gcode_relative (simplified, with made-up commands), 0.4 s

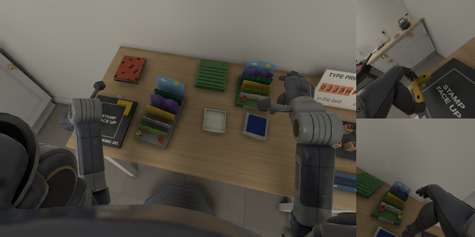R 491 -239 193, 42 -3 -91, 90 -13 42, 96, tips 15 -12 123, 21 106 124, 4 106 125, -13 107 122, -28 104 102. L 305 419 71, 6 5 -100, -8 -100 -6, 62, tips 15 -9 124, 24 -86 126, 7 -86 125, -10 -43 56, -22 -41 51. Base. Head 12 62. Camera 95 13 657, 46 10 -88, 21 -98 0

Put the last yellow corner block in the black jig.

T2 G91 G1 X-19.6 Y5.0 Z-26.3 A-1.5 B2.4 C3.3 S47.7
